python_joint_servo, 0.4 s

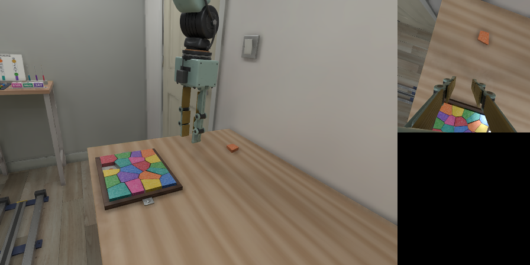R joints -23 48 95 0 39 12, 788 327 85, -2 0 -100, 19 -98 0, 52. Torso joints 154. Camera 470 -277 356, 47 81 -37, 88 -48 7
arm.servo_j([-0.405, 0.830, 1.653, 0.009, 0.682, 0.210])
arm.gripper.move(0.052)
torso.move(0.154)

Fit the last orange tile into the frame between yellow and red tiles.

arm.servo_j([-0.354, 0.926, 1.418, -0.003, 0.797, 0.114])
